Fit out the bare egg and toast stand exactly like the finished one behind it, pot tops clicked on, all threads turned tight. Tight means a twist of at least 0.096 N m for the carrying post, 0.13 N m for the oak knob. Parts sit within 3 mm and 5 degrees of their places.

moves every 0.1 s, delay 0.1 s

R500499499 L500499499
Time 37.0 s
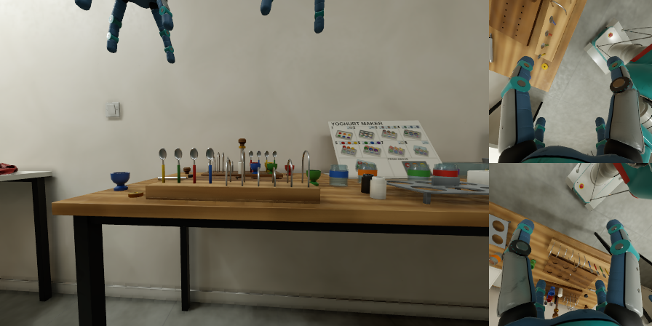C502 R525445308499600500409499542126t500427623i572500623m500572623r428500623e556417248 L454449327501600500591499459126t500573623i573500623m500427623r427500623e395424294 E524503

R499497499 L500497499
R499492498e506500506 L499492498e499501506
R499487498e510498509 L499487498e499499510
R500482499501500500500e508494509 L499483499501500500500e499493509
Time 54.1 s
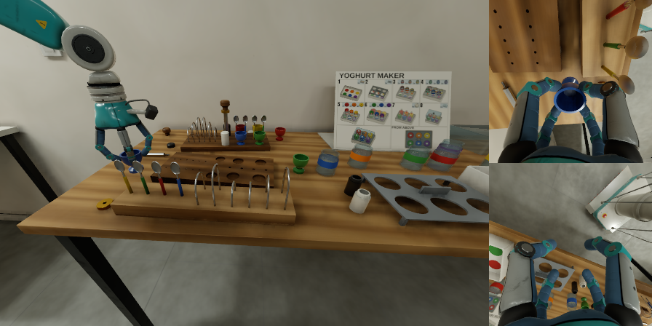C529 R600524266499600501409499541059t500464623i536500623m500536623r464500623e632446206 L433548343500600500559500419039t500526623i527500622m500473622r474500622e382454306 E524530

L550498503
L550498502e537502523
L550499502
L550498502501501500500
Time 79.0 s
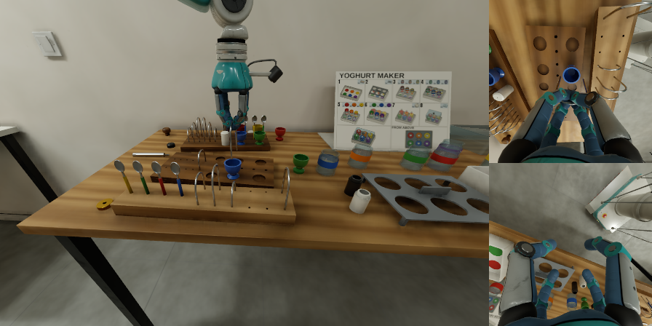C529 R600524266499600501409499541059t500464623i536500623m500536623r464500623e632446206 L492530348500600500561500421000t500504622i506500623m500495623r495500623e427453325 E524530

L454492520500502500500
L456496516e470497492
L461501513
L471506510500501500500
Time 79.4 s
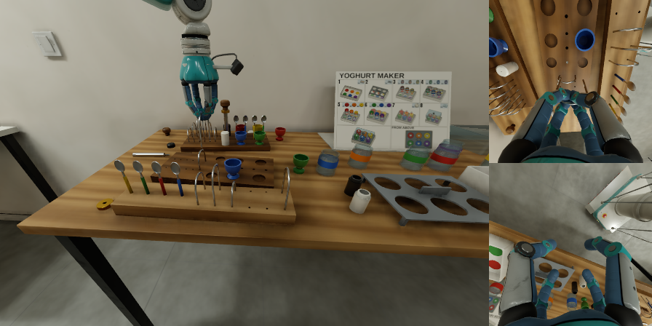C529 R600524266499600501409499541059t500464623i536500623m500536623r464500623e632446206 L473528358500600500560500420000t500504622i506500623m500495623r495500623e413452322 E524530

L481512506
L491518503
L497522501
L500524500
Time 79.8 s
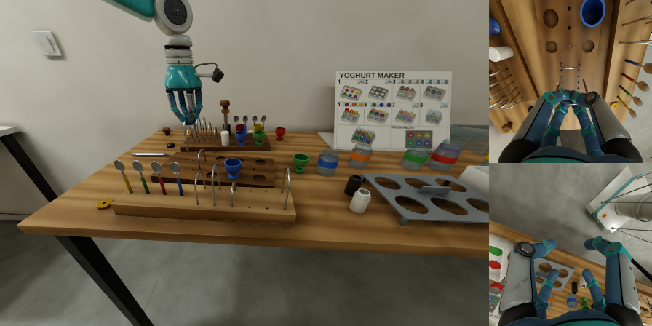C529 R600524266499600501409499541059t500464623i536500623m500536623r464500623e632446206 L464533361500600500559499419000t500504622i506500623m500495623r495500623e408454321 E524530

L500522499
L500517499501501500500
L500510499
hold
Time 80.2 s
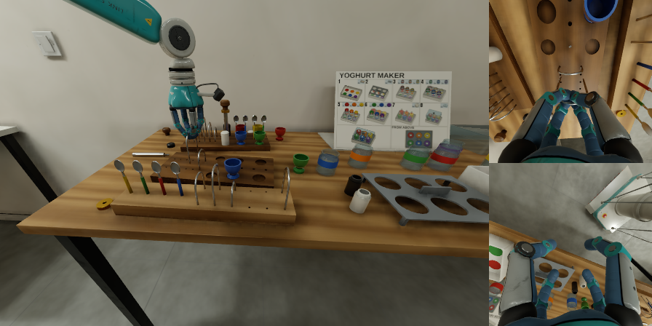C529 R600524266499600501409499541059t500464623i536500623m500536623r464500623e632446206 L464543361500600500558500419000t500504622i506500623m500495623r495500623e410459323 E524530

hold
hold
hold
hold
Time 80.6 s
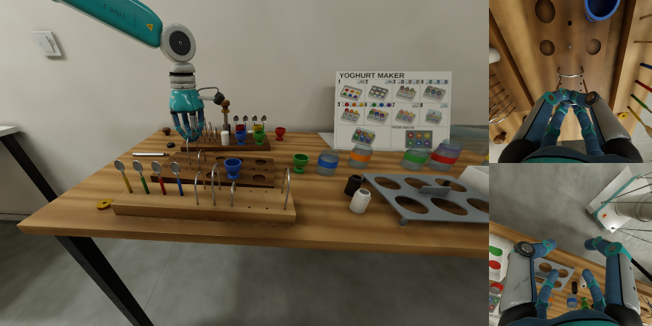C529 R600524266499600501409499541059t500464623i536500623m500536623r464500623e632446206 L464544361500600500558500419000t500504622i506500623m500495623r495500623e410460323 E524530

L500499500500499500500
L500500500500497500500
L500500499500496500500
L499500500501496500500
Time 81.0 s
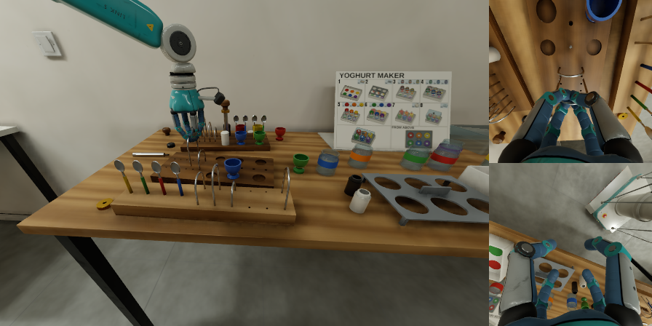C529 R600524266499600501409499541059t500464623i536500623m500536623r464500623e632446206 L464545362500600500560500420000t500504622i506500623m500495623r495500623e410460323 E524530

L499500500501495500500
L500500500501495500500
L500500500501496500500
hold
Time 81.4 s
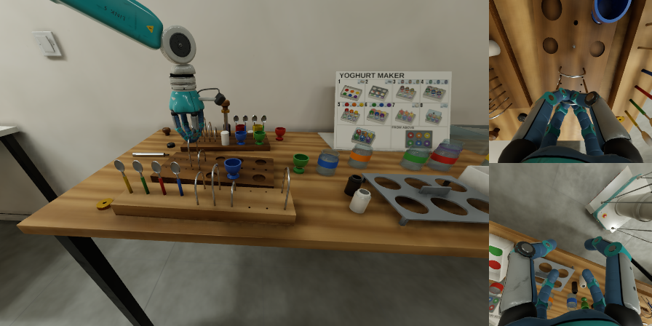C529 R600524266499600501409499541059t500464623i536500623m500536623r464500623e632446206 L464545362500600501565501424000t500504622i506500623m500495623r495500623e410460323 E524530

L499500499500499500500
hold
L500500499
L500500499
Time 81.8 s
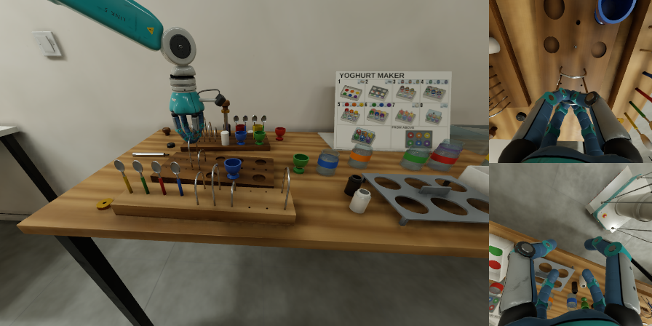C529 R600524266499600501409499541059t500464623i536500623m500536623r464500623e632446206 L464546362500600502567501426000t500504622i506500623m500495623r495500623e410460323 E524530

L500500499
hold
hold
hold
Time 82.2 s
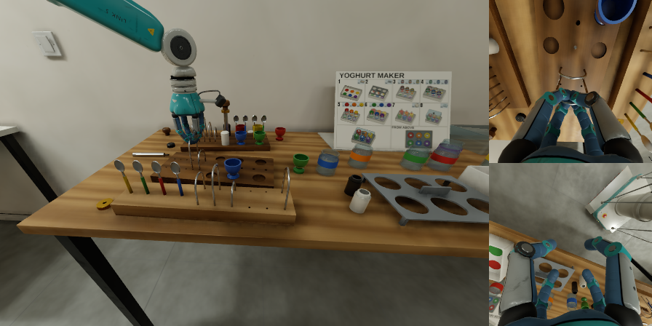C529 R600524266499600501409499541059t500464623i536500623m500536623r464500623e632446206 L464546362500600502567501426000t500504622i506500623m500495623r495500623e410461323 E524530

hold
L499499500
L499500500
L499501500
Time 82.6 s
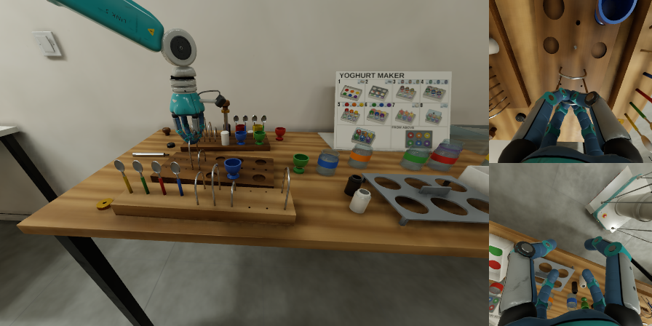C529 R600524266499600501409499541059t500464623i536500623m500536623r464500623e632446206 L464546362500600502567501426000t500504622i506500623m500495623r495500623e410461323 E524530

hold
L499500499
L500500499
L500501499
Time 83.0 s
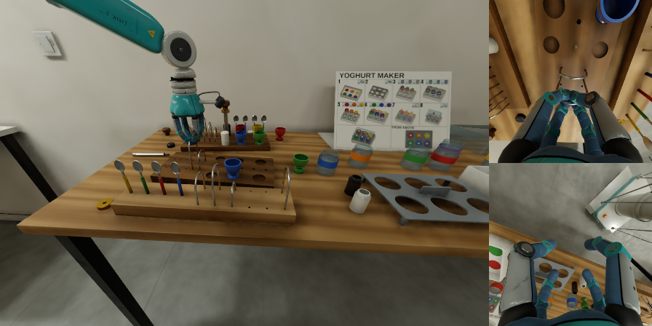C529 R600524266499600501409499541059t500464623i536500623m500536623r464500623e632446206 L464547362500600502567501426000t500504622i506500623m500495623r495500623e410461323 E524530

hold
L499500500
hold
L500499499
